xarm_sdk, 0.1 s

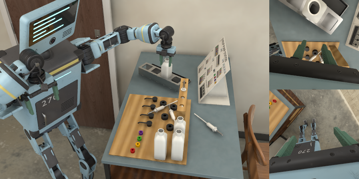R 316 -182 433, 0 0 -100, 0 -100 0, 110. L 293 664 209, 0 -1 -100, 95 32 0, 45. Base. Camera 1218 -584 1172, -56 58 -60, 74 67 -4
right.set_servo_cartesian([315.7, -182.3, 433.0, 180.0, 0.1, 0.0])
right.set_gripper_position(850)
left.set_servo_cartesian([293.0, 664.4, 209.1, 179.9, 0.4, 108.7])
left.set_gripper_position(351)
base.move(0.0, 0.0, 0.0)

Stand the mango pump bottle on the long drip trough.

right.set_servo_cartesian([317.8, -181.2, 432.7, 179.9, 0.2, 0.0])
left.set_servo_cartesian([294.8, 665.6, 208.2, 180.0, 0.4, 108.7])
base.move(18.9, 9.8, 0.3)
